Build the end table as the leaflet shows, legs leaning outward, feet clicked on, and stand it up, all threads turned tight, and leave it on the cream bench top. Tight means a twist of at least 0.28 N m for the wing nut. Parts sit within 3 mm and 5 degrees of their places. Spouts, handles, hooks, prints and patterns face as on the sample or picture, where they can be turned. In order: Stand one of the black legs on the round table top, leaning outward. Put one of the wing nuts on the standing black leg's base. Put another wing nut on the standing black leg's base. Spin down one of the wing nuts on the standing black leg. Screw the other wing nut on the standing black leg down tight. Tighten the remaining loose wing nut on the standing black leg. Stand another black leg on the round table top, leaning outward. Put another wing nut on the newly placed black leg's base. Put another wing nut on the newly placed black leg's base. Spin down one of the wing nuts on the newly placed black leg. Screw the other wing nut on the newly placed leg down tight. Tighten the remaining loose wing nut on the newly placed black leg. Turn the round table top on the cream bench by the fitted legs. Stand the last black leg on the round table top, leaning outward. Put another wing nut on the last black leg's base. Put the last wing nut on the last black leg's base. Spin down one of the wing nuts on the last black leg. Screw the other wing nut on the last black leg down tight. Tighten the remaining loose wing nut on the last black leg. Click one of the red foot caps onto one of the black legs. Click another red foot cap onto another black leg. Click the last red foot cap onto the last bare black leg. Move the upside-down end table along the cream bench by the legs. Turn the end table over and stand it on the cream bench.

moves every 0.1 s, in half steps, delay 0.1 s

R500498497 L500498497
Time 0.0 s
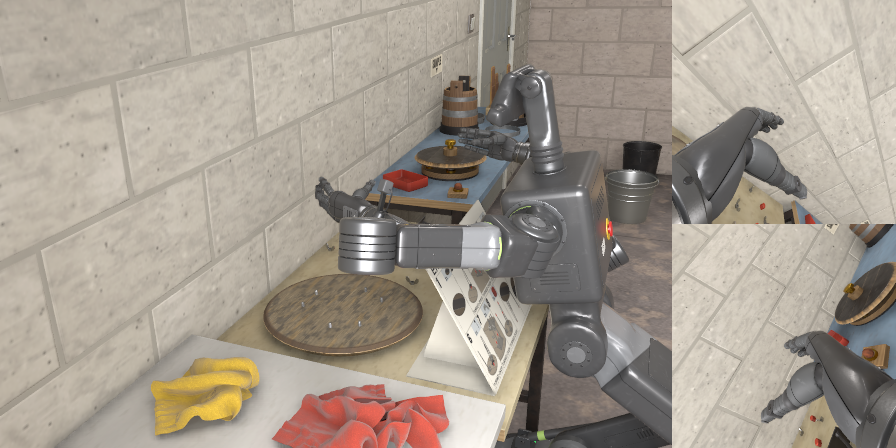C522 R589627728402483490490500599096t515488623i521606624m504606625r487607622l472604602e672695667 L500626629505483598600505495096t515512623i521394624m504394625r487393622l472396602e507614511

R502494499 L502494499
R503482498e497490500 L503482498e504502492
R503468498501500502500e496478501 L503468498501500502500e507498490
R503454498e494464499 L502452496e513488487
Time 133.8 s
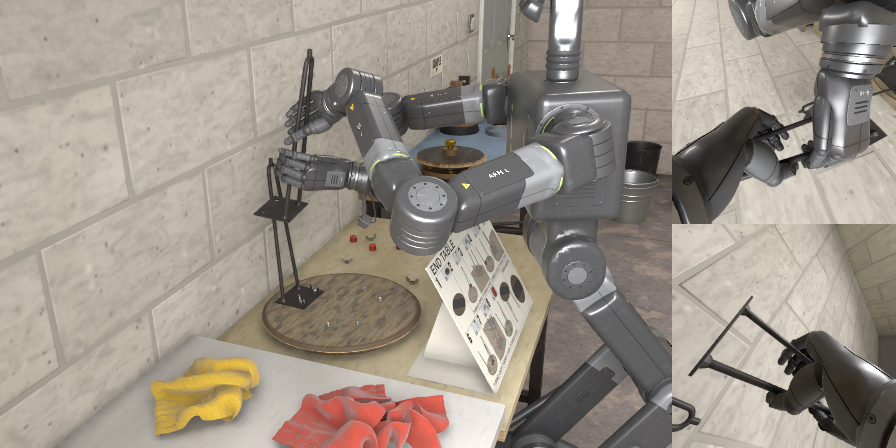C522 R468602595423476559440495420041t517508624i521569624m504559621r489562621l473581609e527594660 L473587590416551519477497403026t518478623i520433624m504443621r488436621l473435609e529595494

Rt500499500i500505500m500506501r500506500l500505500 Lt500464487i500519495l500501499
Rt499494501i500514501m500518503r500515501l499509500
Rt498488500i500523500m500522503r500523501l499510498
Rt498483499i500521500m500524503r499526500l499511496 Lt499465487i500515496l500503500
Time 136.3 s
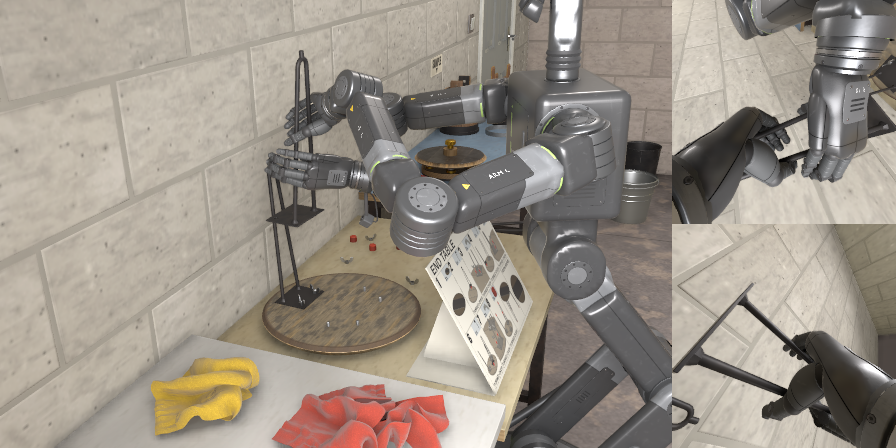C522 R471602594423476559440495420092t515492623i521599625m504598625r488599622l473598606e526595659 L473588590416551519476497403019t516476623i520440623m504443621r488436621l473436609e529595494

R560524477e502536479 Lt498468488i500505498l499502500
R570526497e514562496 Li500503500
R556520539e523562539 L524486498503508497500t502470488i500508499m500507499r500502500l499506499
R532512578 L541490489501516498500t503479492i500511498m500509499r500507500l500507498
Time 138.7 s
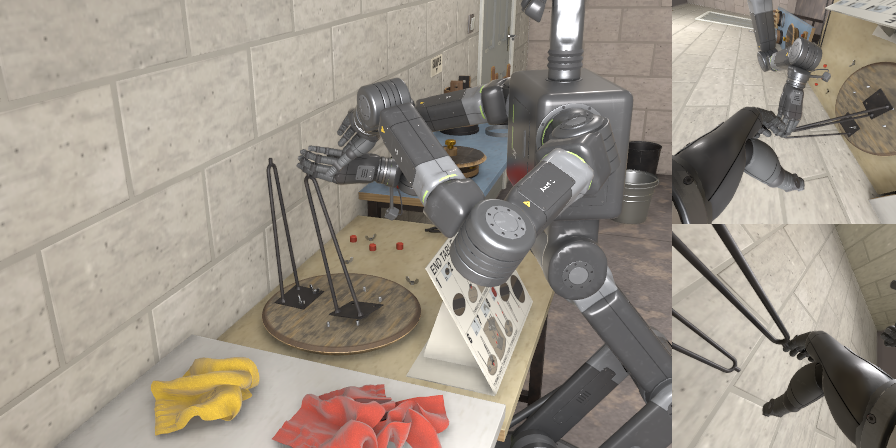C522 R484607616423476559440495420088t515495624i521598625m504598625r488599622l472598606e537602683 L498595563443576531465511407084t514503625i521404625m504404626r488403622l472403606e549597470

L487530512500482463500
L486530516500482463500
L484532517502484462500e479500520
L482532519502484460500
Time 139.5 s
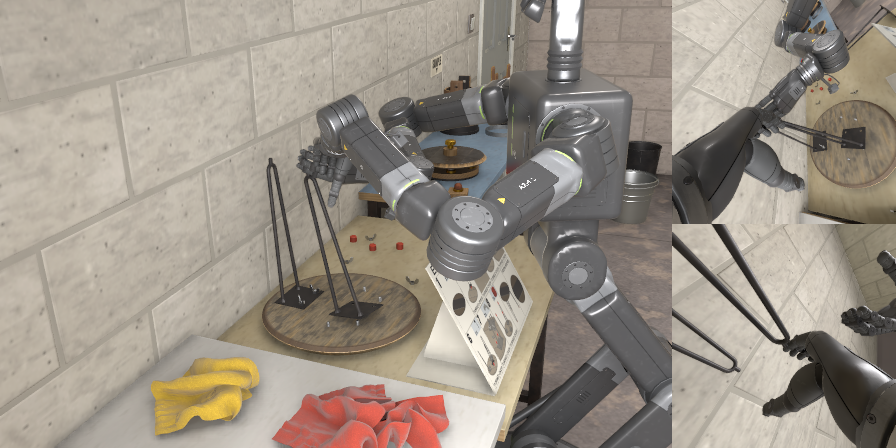C522 R484607616423476559440495420089t515495624i521599626m504598625r488599622l472598606e537602683 L492610569485596523499523403084t514503625i521404625m504404626r488403622l472403606e540599479

L480536524502484462500
Ri501498500 L480536524502482462500
L482538524500482461500
L481536522500482463500
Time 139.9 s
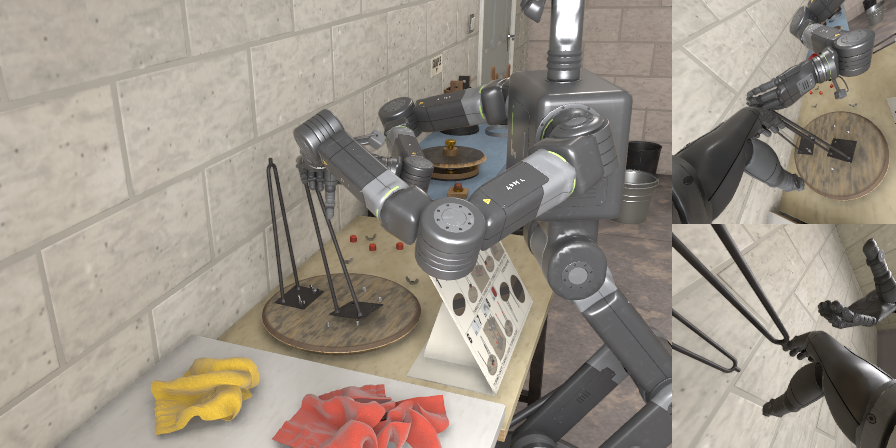C522 R484607616423476559440495420089t515495624i522599626m504598625r488599622l472598606e537602682 L489617573508597523516522404084t514503625i521404625m504404626r488403622l472403606e536601485

Ri500499500 L481536522500484463500
L479536522502484462500
L479538522502482462500
L479538522502482462500
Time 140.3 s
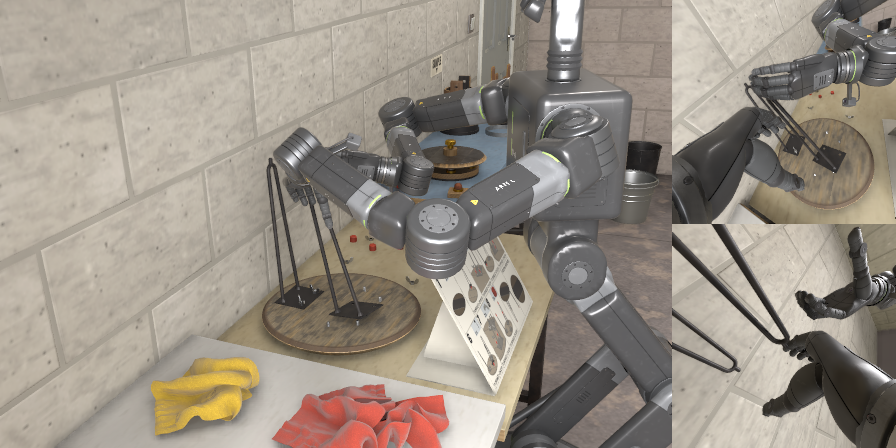C522 R484607616423476559440495420089t515495624i521599625m504598625r488599622l472598606e537602683 L486623577527593526529517406084t514503625i521404625m504404626r488403622l472403606e532604492

L481538522502482462500
L481538522500484463500
L481540522500484463500e486508539
L481540522500484463500
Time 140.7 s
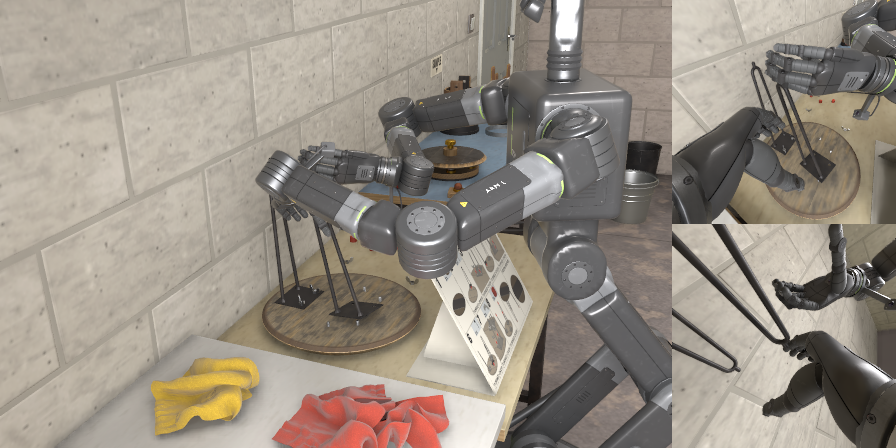C522 R484607616423476559440495420089t515495624i521599625m504598625r488599622l472598606e537602683 L482632582549581531544507411084t515503625i521404625m504404626r488403622l472403606e530607500

Ri501498500 L481538520502482462500
L482538519502482462500
L482540519502482462500
L483540521502484462500
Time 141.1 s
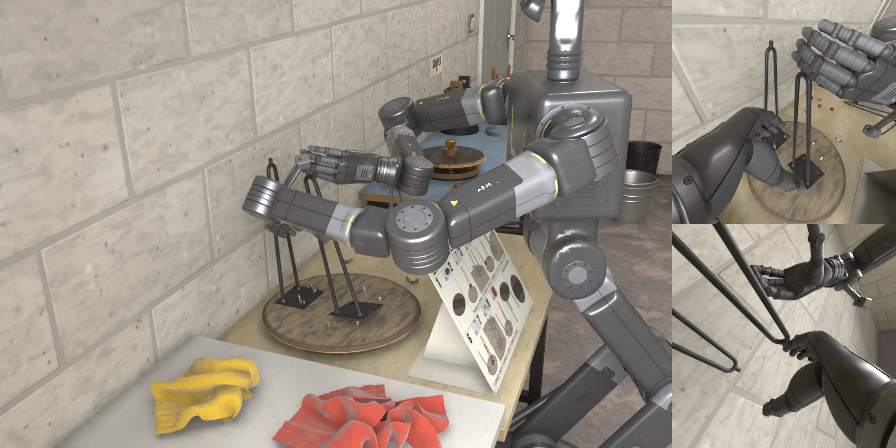C522 R484607616423476559440495420088t515495624i521598625m504598625r488599622l472598606e537602682 L479639585564566539555496417084t515503625i521404625m504404626r488403622l472403606e528610508

Ri501500501 L483542521500484461500
L484542523500482461500
L488544524500482463500
L500544529501484466500
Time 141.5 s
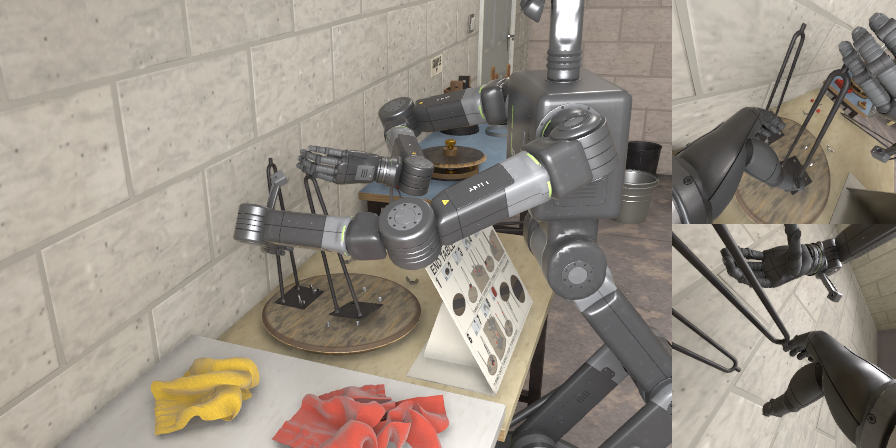C522 R484607616423476559440495420089t515495624i521599626m504598625r488599622l472598606e537602682 L476647590574548547561481423084t515503625i521404625m504404626r488403622l472403606e526612520

L518544535500488471500
Ri501498500 L530538535500492479500
L535526530
Ri501498500 L530514519
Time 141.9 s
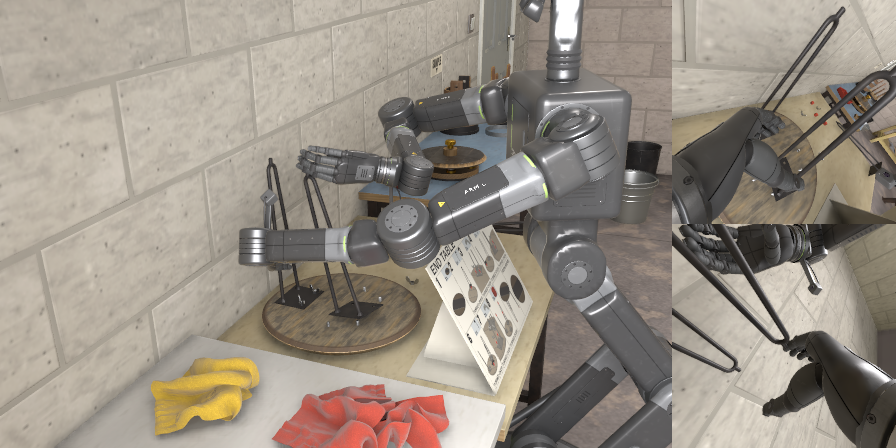C522 R484607617423476559440495420089t515495624i521598625m504598625r488599622l472598606e537602682 L480654597578536552562472427084t514503625i521404625m504404626r488403622l472403606e528618524

L517504510500498500500
hold
hold
hold
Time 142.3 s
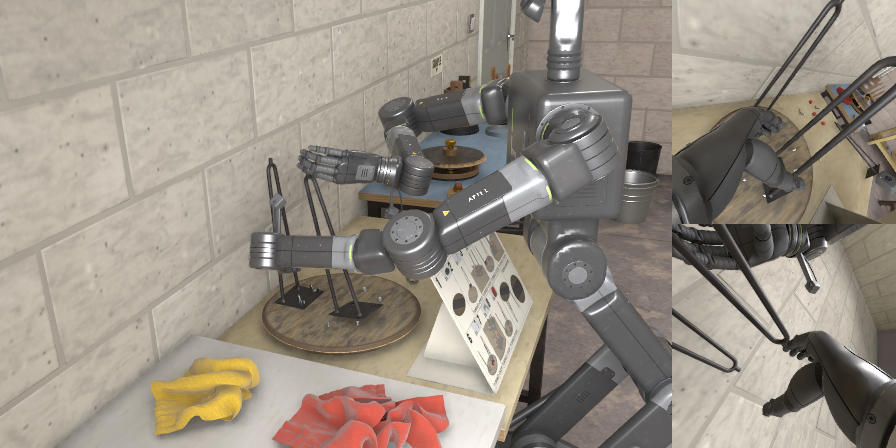C522 R484607616423476559440495420088t515495624i521598625m504598625r488599622l472598606e537602682 L482655598577536552562472427084t515503625i521404625m504404626r488403622l472403606e529619522

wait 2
L501498498
hold
Ri501500500 L499498498
hold
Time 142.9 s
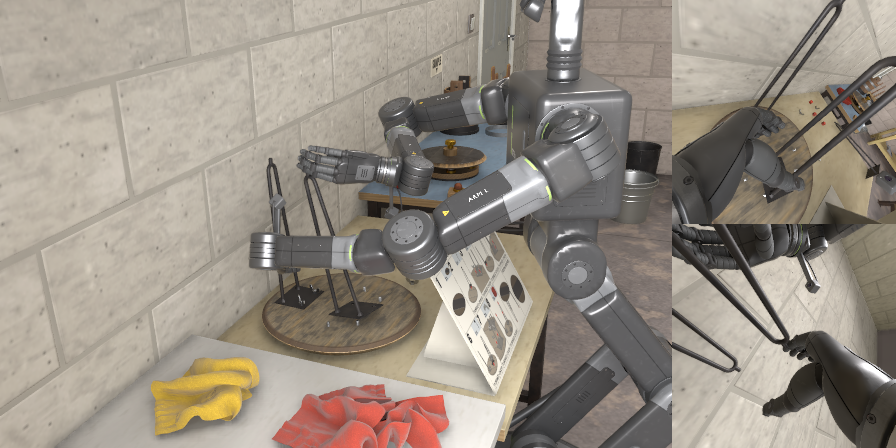C522 R484607617423476559440495420088t515495624i521598625m504598625r488599622l472598606e537602683 L482655598577536552562472427084t515503625i521404625m504404626r488403622l472403606e529619522

L502498499
hold
L504500501
L512504507
Ri501499501 L523510516500502500500
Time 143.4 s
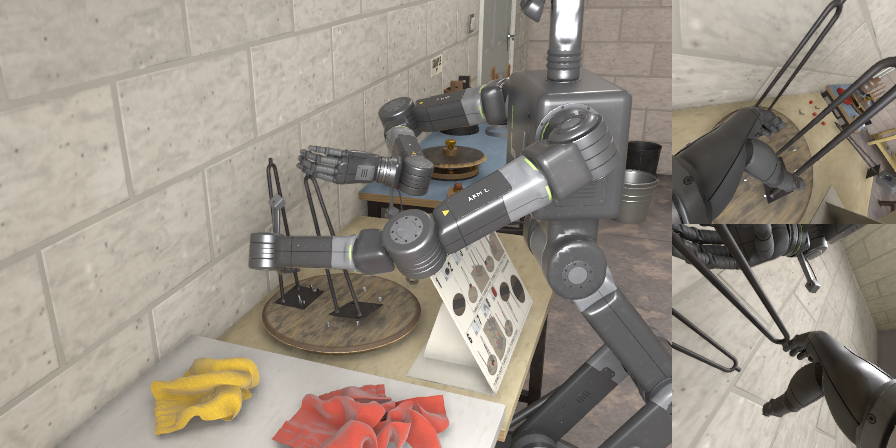C522 R484607617423476559440495420089t515495624i521599625m504598625r488599622l472598606e537602683 L482655598577536552562472427084t515503625i521404625m504404626r488403622l472403606e529620522

L535516523e509514487
L541518528
L540516526
L538514525i500503500m500502500r500503500l500502501
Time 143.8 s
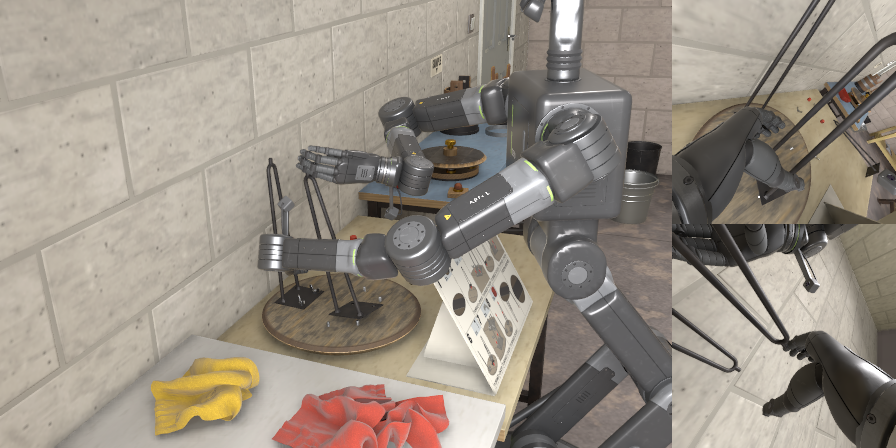C522 R484607617423476559440495420089t515495624i521599626m504598625r488599622l472598606e537602683 L488658602578536552562472426084t515503625i521404625m504404626r488403622l472403606e531623519

Rl500501500 L530512519t500494500i500509500m500508500r500508500l500507503
Ri500498500 L525508514t500490500i500513500m500512500r500512500l500511503
Lt500491499i500512500m500512500r500512500l500511502
Ri500498500 Lt500492499i500512500m500512500r500512500l500511500
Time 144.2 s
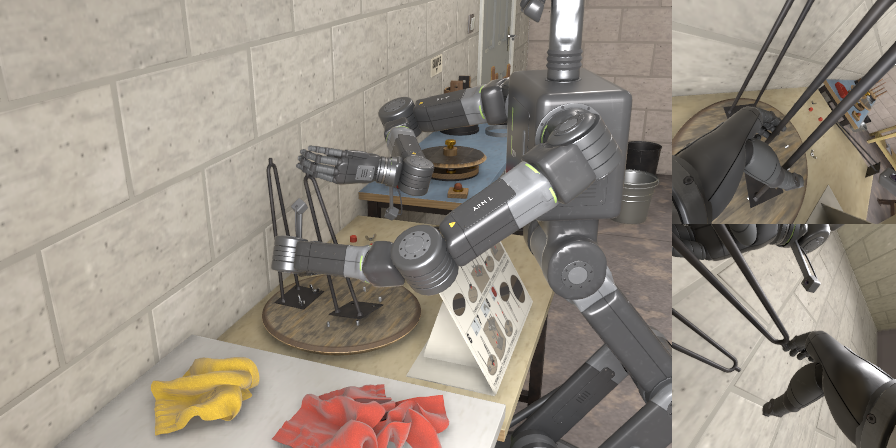C522 R484607617423476559440495420088t515495624i521598625m504598625r488599622l472599605e537602682 L494661606578536552562472427063t515494625i521417625m504415626r488415622l472414609e533626517

Lt500490500i500512500m500512500r500512500l500511500
L502498501t500489500i500512500m500512500r500512500l500498500
Lt500489500i500512500m500513500r500498500l501495500
Ri501499500 Lt500502500i500512500m500513500
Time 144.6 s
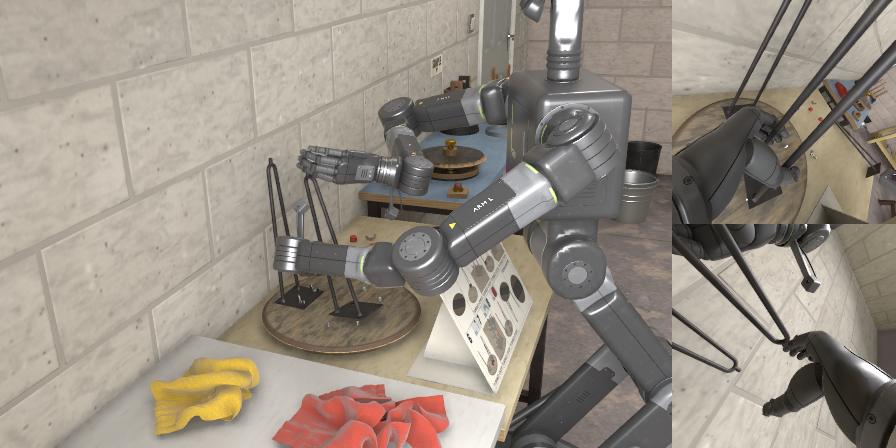C522 R484607617423476559440495420088t515495624i521598625m504598625r488599622l472599605e537602683 L493661606578536552562472426042t515487624i521430625m504429626r488423622l472417609e533626518

Lt501494499i500504499m500501499r500502499l501500500
Lt502477496i500509497m500501498r500503499l500502500
Lt504459489i499514494m500504497r500505499
Lt504459486i499517493m500508496r500506499l500503501
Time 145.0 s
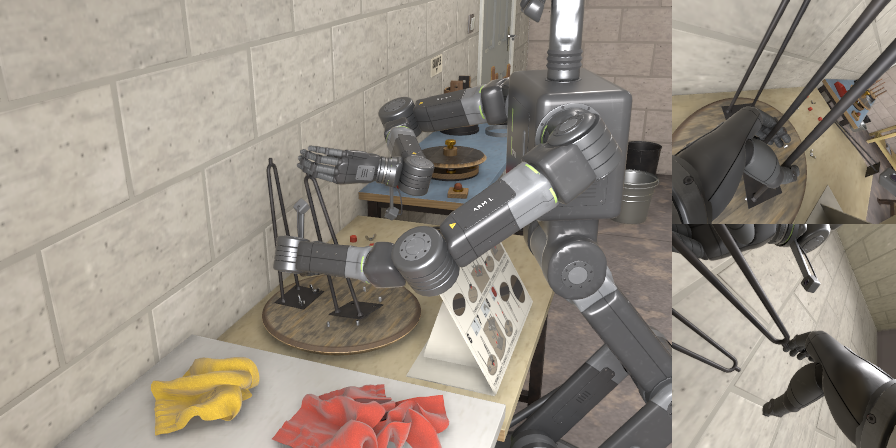C522 R484607617423476559440495420088t515495624i521598625m504598625r488599622l472599605e537602683 L494661606578536551561472426029t516480623i521437624m504436624r488422621l472414609e533626518

Lt503461487i499519494m500510497r500507499l501506501
Ri500501500 Lt502465488r500508499
Li500517495m500507498l501506501
Lt502463488
hold
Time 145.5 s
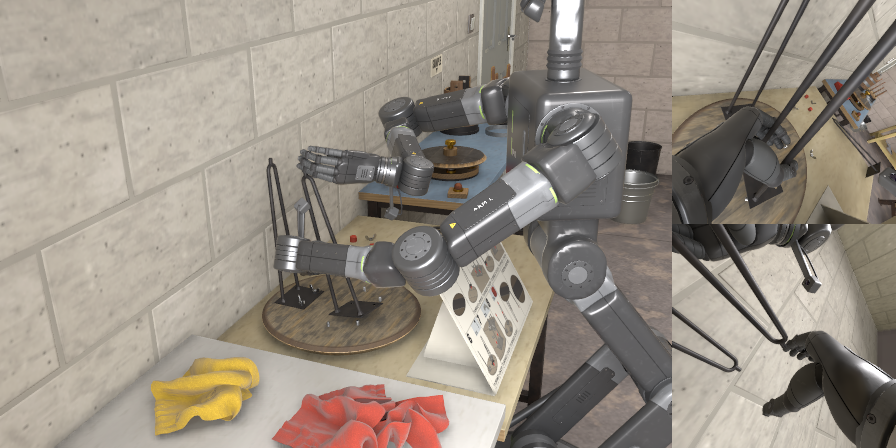C522 R484607617423476559440495420089t515495624i521599625m504598625r488599622l472599605e537602683 L494661606578536552562472426025t516479623i522439623m504439623r488424621l473415609e533626518

Lt501462487i499515496l502505501
hold
R506488498i499500500
R512472497496500501500
R517462502490500501500 Ll501504501
R521464509479500500500
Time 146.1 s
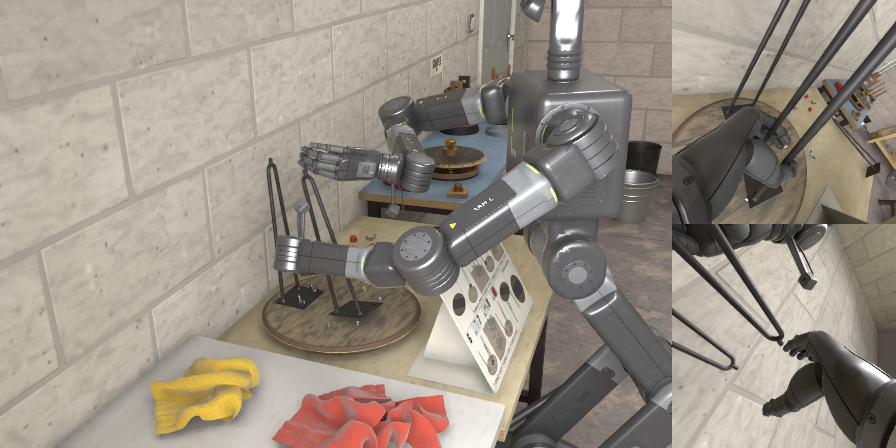C522 R486603617423478560440493420089t515495624i520599625m504598625r488599622l472599605e537601683 L494661606578536552562472426025t516479623i522439623m504439623r488424621l473414609e533626518

R519476518469500500500i501500500
R517490524461500500500e515512517 Lt500463487r500507499l502503500
R514502529459500501500e518514522
R512508530459500501500
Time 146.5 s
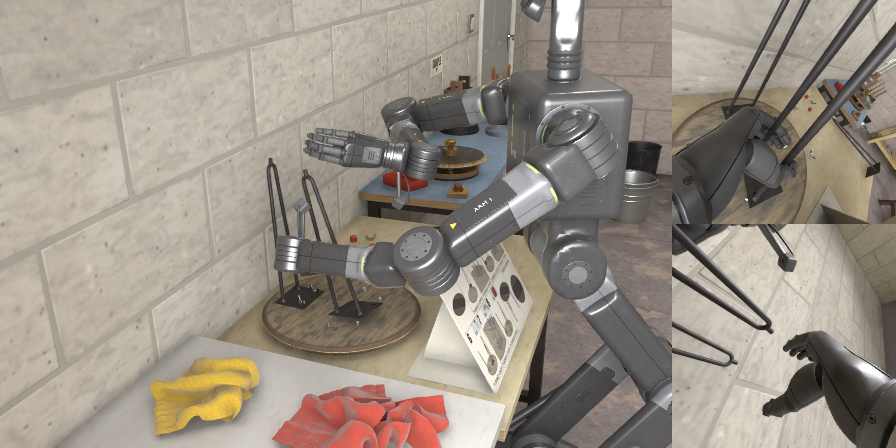C522 R489602622423495563440472425089t515495624i521599625m504598625r488599622l472599605e539603686 L494661606578536552562472426025t515479622i521439623m504439623r488424621l473414609e533626518

R510510530457500501500 L501494498
R512510530457500501500 L501488498t501463488i499515495l502505501
R513510532457502501500 L500478494501496502500
R513510532458502499500 L501468489501490504500
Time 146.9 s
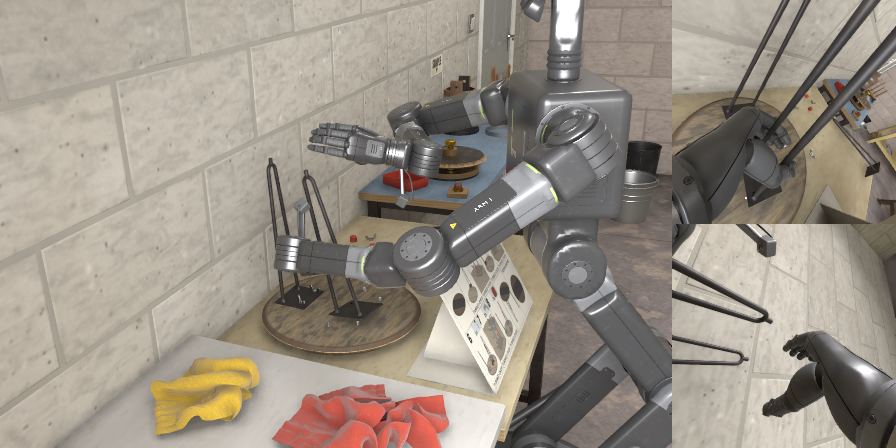C522 R491605628423512563440452436089t515495624i521599625m504598625r488599622l472599605e544608691 L494660605577536553563472427025t512479622i521440623m504439623r488424621l473413609e533626516

R515510531459502501500e527514524 L502462479502484506500i499513496l502505501
R515510531457502501500e527512524 L506466469502478508500
R514512529457504501500e527514524 L506472463503476510500
R513514532457504501500e531518521 L506480463505474509500t506464488r500506499
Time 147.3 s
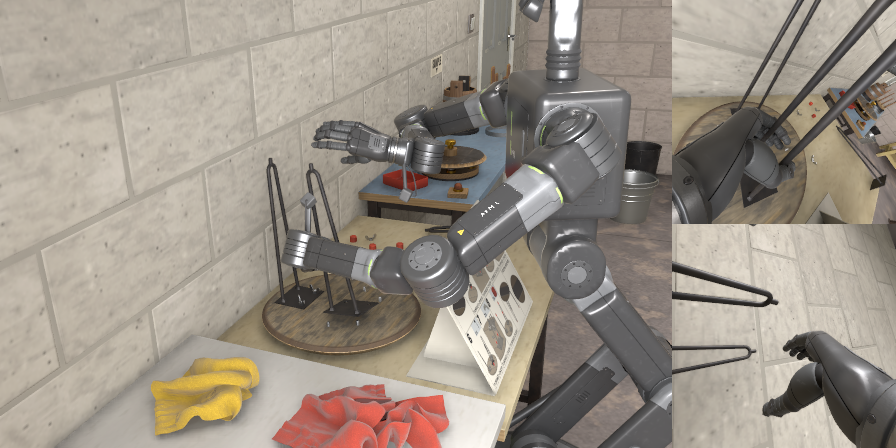C522 R493608633424528559440437451089t515495624i521599625m504598625r488599622l472599605e550610695 L494655601568538562572475435024t512479622i521440623m504439623r488425621l473412609e538626504

R513514532459506501500e531516521 L507486465505474509500
R513516534459506503500e530516519 L507492465503474510500
R513516532459508503500e528516517 L507490465503474510500
R511520534459510501500e529516517 L507492465503472510500t507464488m500503499r500505499l500506501
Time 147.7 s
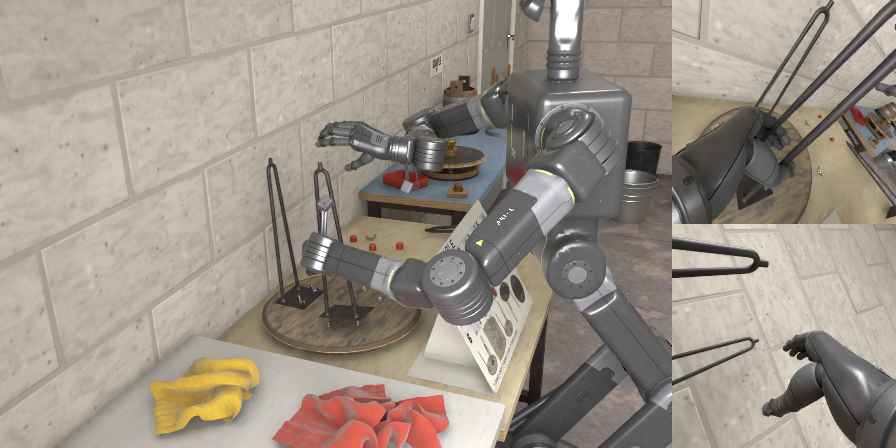C522 R495612640426544551439425475089t515495624i521599625m504598625r488599622l472599605e556614699 L494654594552540575585482450023t512478622i521439623m504441622r488427621l474412609e545627492

R511520534459510501500e529514515 L509492464502472508500
R511520534459512501500e529514515 L509492464503472510500
R513522534459512503500e528514513 L509494464503474510500
R513522534459514503500e528512513 L509494464503474510500
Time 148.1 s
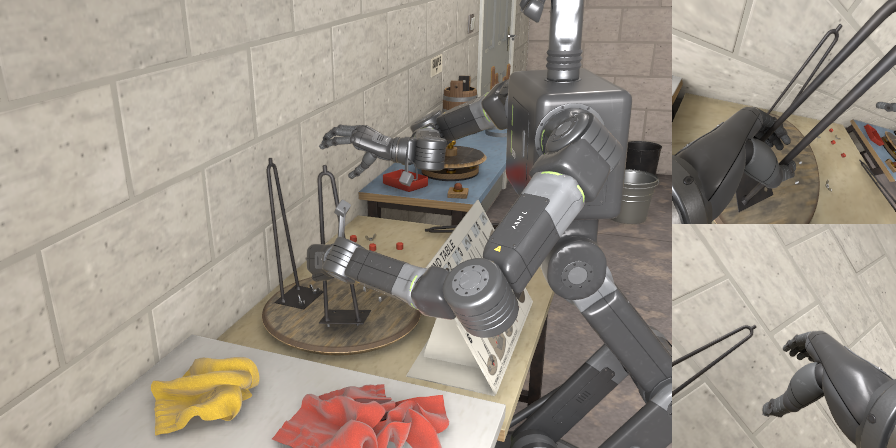C522 R497617645429555543438421498089t515495624i521599625m504598625r488599622l472599605e561616702 L495654589537541583593487464023t513478622i521439623m504441622r488427620l473413609e552626482

R513524534459516503500 L507496465502474508500
R511524534461516500500 L507496467500474508500
R511528534461516500500 L508500469500476508500
R511528534463518502500 L507500473502480508500t507464488r500504500l500506501
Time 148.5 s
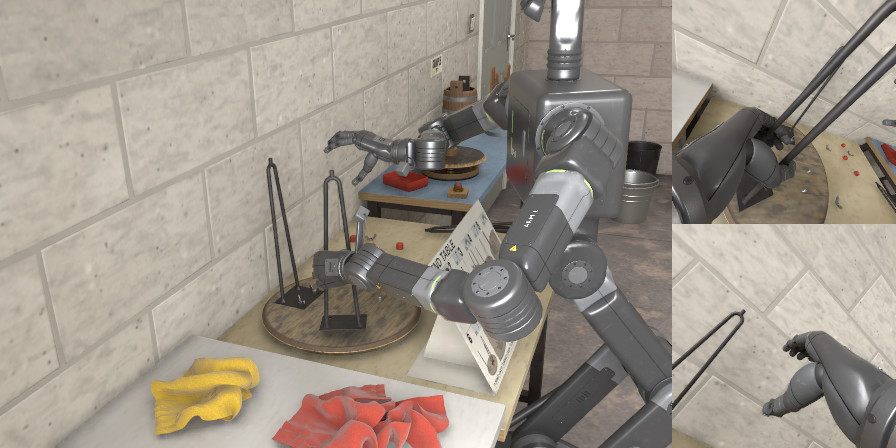C522 R499622652432565534440424525089t515495624i521599625m504598625r488599622l472599605e567619705 L496655583521542589598493481023t513478622i521439623m504441622r488427620l473413609e558623475

R514530536463522502500 L505502482502486506500e522508488
R514530536463522502500 L504504491501492504500e514510496
R511530532465522501500 L500504494e506506500
R510526528471520502500 Le502502501
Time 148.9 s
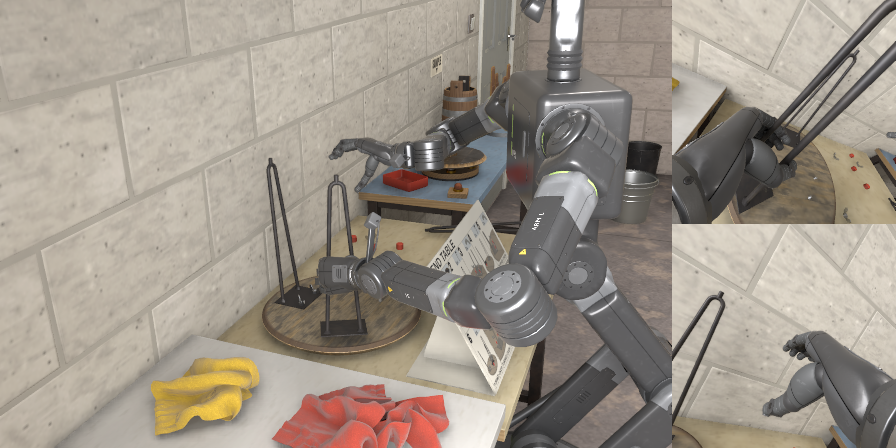C522 R501629658435572527446433551089t515495624i521599625m504598625r488599622l472599605e572621706 L496657580514541590599495487023t515478622i521439623m504441622r488428621l473414609e561624473

R508522523478518502500
R509516516486512502500
R507510511490508501500
hold
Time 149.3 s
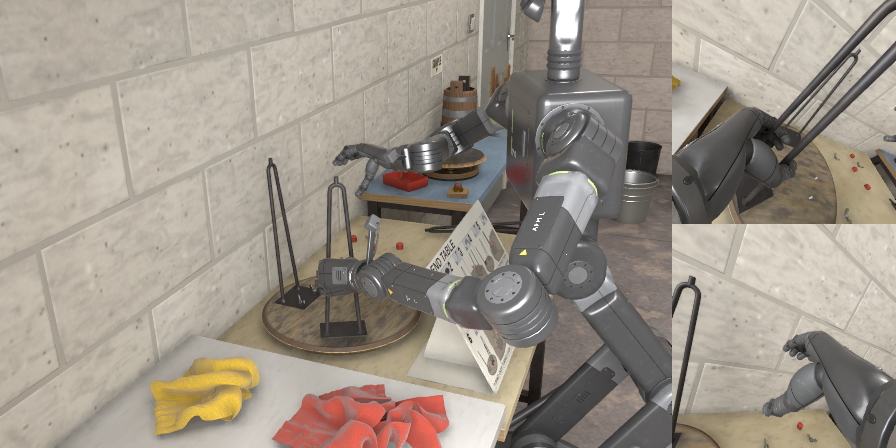C522 R502633661437574524452439563089t515495624i521599625m504598625r488599622l472599605e574623706 L496657580514541590599495487023t515478622i521439623m504441622r488428621l473414609e561624473

hold
Li500514497m500502500r500505499l500504501
hold
hold
Lt505464489i499517495
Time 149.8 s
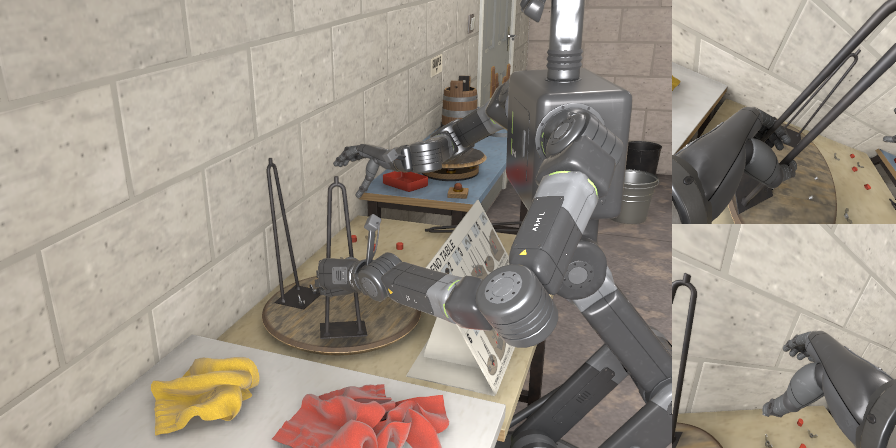C522 R502633661437574524452440564089t515495624i521599625m504598625r488599622l472599605e574623706 L496657580514541590599495487024t515478622i521437624m504441623r487428620l473414609e561624473

hold
R501498498
hold
hold
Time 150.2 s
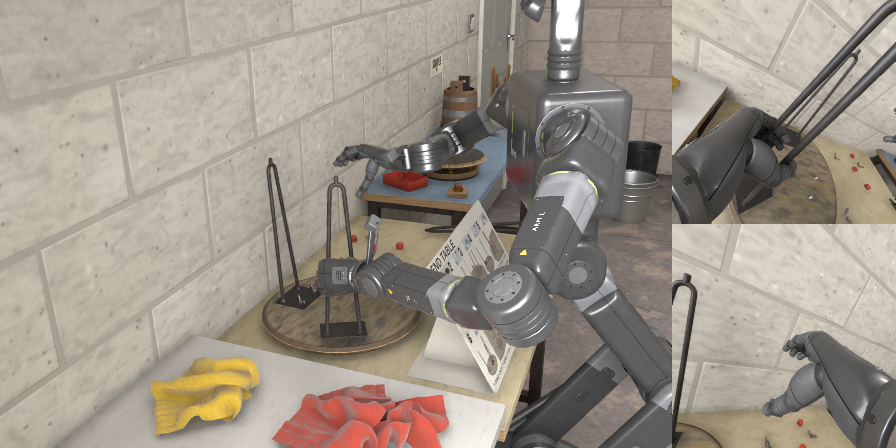C522 R502633661437574524452440564089t515495624i521599625m504598625r488599622l472599605e574623706 L496657580514541590599495487024t515478622i520438624m504441623r487429620l472414609e561624473

hold
L502494501501500502500e496494499
L504492505504500501500e487484499
L505492511509502502500e464456497
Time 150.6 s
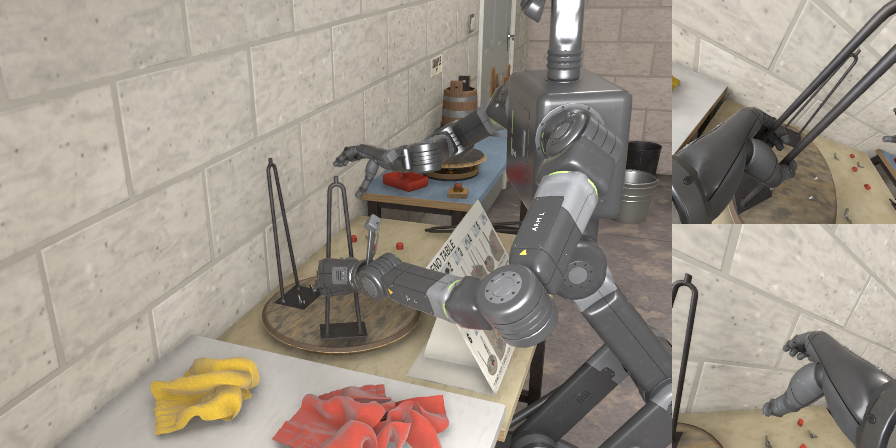C522 R502633661437574524452440564089t515495624i521599625m504598625r488599622l472599605e574623706 L496657581514540591599496487024t514478622i520438624m504441623r487429620l472414609e560623473

L502492506511502501500e445430496
L501494502511502501500e446430500
L497496497509500502500
L499496498
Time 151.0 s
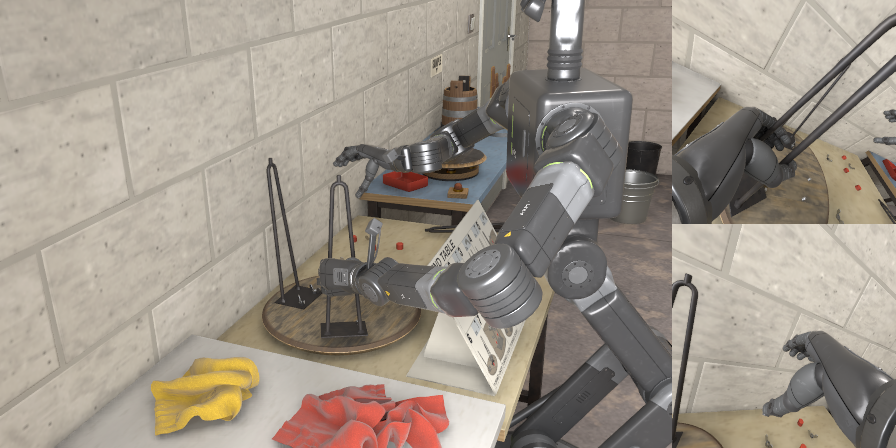C522 R502633661437574524452440564089t515495624i521599625m504598625r488599622l472599605e574623706 L496657582514534593599497486023t514478622i520438624m504442623r487430620l472414609e551612473

L500496500
L502494499501500502500
hold
hold
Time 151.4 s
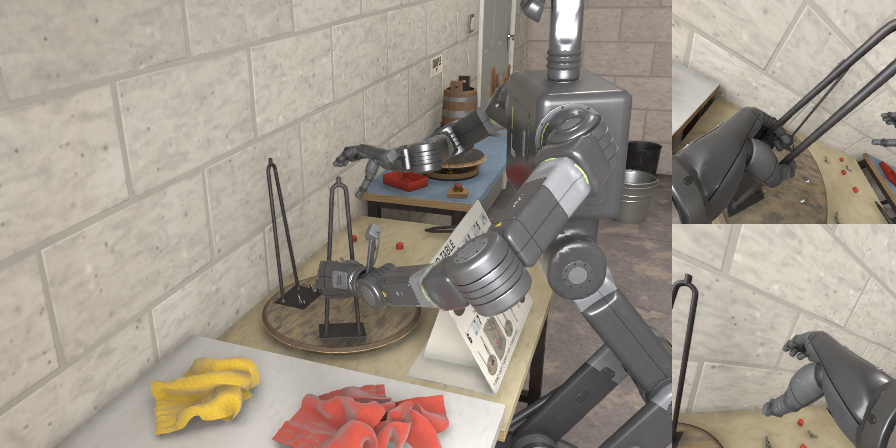C522 R502633661437574524452440564089t515495624i521599625m504598625r488599622l472599605e574623706 L496657582515532594599498485023t514478622i520438624m504442623r487431620l472414609e550611473

hold
Ll500503500
hold
hold
L502494499502500499500l500504501
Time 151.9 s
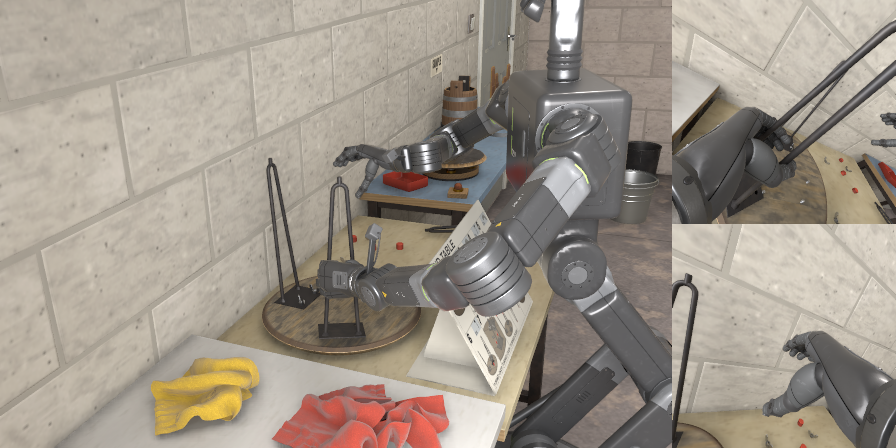C522 R502633661437574524452440564089t515495624i521599625m504598625r488599622l472599605e574623706 L496657582514532594599498485023t514478622i520438624m504442622r487431620l472414609e550611473

L502492499504500499500
L502492499506502500500
L499490498508502500500
L500490500508502500500
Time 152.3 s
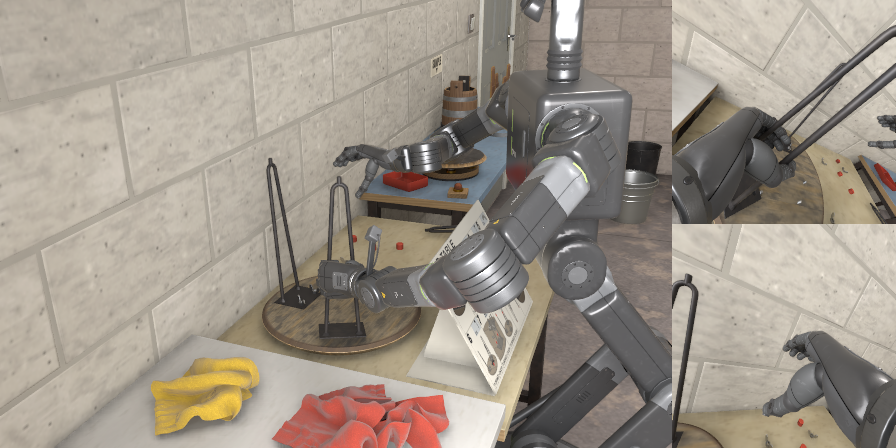C522 R502633661437574524452440564089t515495624i521599625m504598625r488599622l472599605e574623706 L496657582516526595599498484023t513478622i520438624m504443622r487431620l472414609e548609474

L502490501510502499500
L504490501508502500500t506465489i500516496m500502499r500501500
L504492499506500500500
L502494499504500501500
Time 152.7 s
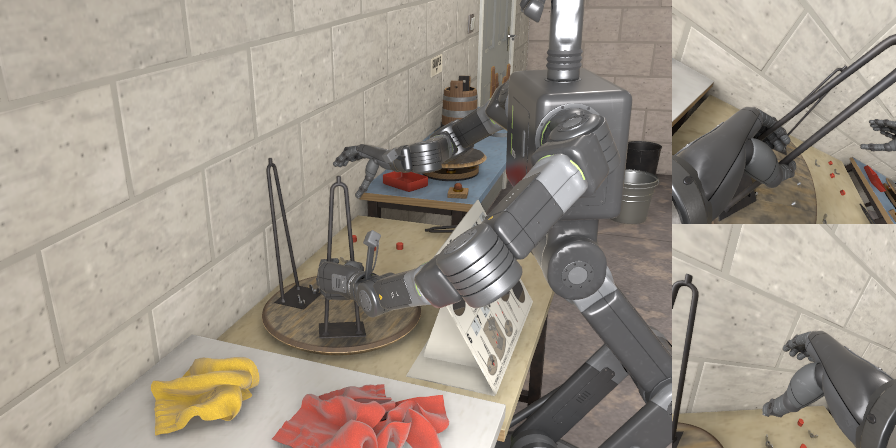C522 R502633661437574524452440564089t515495624i521599625m504598625r488599622l472599605e574623706 L496656583517522596599498483022t513478622i520437624m504444622r487432620l472414609e547608475

L502498499
hold
hold
hold
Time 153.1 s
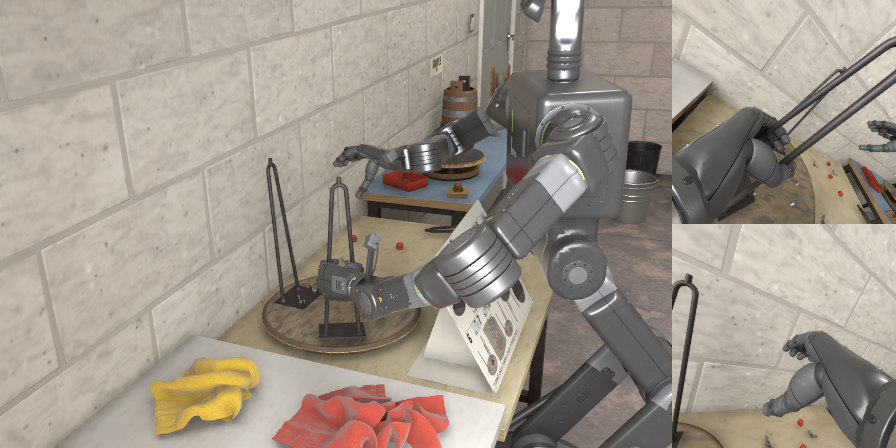C522 R502633661437574524452440564089t515495624i521599625m504598625r488599622l472599605e574623706 L496656583517520596599498483022t513478622i520437624m504444622r487432620l472414609e547608476

hold
hold
hold
hold
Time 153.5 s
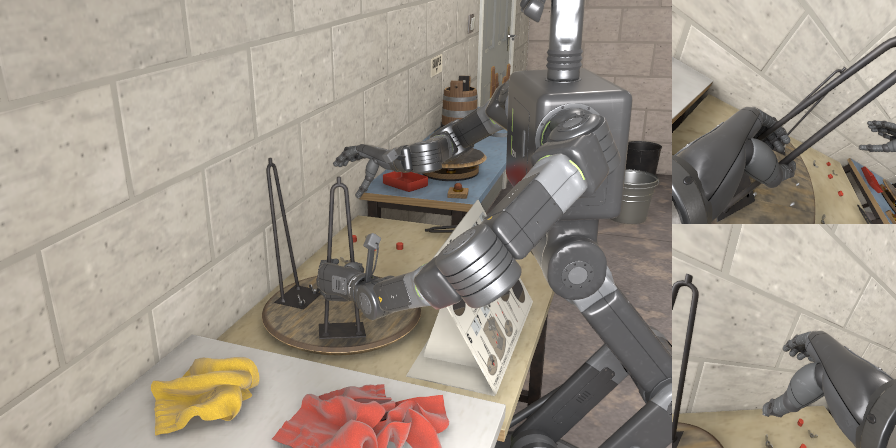C522 R502633661437574524452440564089t515495624i521599625m504598625r488599622l472599605e574623706 L496656583517520596599498483022t513478622i520437624m504444622r487432620l472414609e547608476

L502492499502500499500
L502492501504500501500
L502490501506500500500
L504490501508502500500t507466490r500502500l500503500
